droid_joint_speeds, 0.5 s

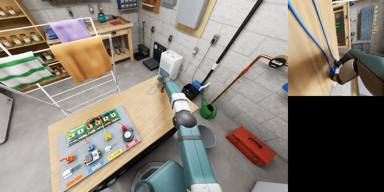R joints -59 77 33 15 -51, 513 736 14, 63 13 -77, -13 99 6, 3, tips 15 34 123, 16 60 124, 6 43 72. Torso joints 579. Base. Head 58 52. Camera -21 249 683, 33 52 -79, 85 -53 0

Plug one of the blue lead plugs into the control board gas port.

[0.00, 0.00, 0.00, 0.00, 0.00, 0.98, -0.002, -0.003, 0.002, 0.000, 0.004, 0.003, 0.000, 0.000, -0.004, 0.000, 0.000, 0.000, 0.000, 0.00, 0.00]
